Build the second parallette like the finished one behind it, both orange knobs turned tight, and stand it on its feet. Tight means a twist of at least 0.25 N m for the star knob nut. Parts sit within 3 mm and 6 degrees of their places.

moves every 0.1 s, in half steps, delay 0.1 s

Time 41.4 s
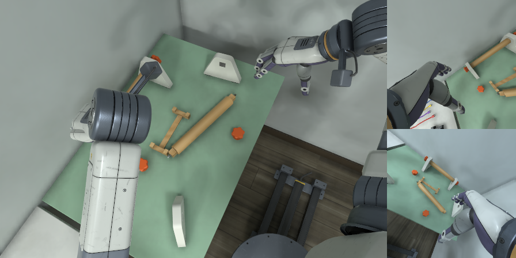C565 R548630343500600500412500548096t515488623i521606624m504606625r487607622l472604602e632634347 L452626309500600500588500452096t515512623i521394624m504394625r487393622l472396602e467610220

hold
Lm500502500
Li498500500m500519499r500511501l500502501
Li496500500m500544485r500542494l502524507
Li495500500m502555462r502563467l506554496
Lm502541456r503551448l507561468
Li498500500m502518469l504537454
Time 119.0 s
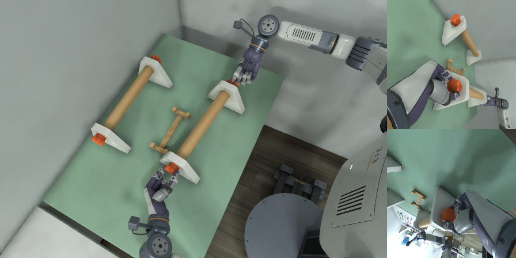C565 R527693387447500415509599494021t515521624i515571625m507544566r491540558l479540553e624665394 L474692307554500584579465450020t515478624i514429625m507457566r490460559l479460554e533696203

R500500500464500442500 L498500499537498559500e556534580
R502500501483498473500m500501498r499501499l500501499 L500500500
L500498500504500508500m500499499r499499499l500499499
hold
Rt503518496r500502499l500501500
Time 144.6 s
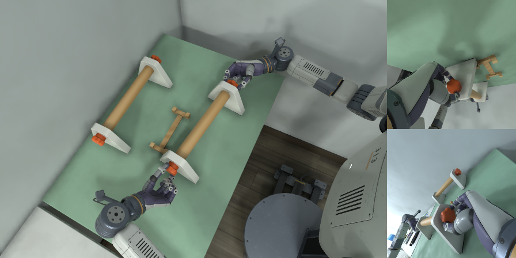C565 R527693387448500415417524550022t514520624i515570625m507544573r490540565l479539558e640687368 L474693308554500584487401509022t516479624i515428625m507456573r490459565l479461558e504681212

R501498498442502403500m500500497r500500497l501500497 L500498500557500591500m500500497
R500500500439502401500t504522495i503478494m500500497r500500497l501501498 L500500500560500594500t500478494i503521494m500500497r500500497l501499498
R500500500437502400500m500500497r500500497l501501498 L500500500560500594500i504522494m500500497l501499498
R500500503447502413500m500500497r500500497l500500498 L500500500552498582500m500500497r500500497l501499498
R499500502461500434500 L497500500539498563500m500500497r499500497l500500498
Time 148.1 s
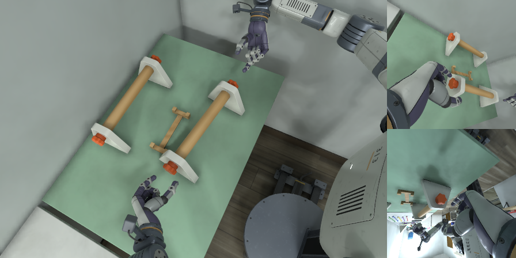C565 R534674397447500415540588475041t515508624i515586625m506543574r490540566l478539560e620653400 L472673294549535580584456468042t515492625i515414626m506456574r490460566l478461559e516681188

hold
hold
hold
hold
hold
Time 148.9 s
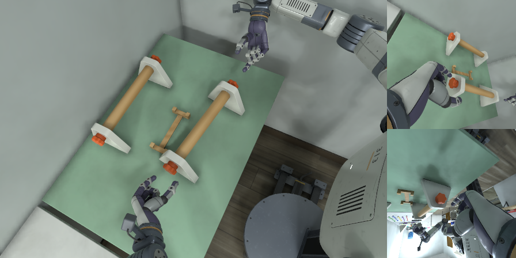C565 R534674397447500415540588475041t515508624i515586625m506543574r490540566l478539560e620653400 L472673294550535579583456467042t515492625i515414626m506456574r490460566l478461559e516681188

done
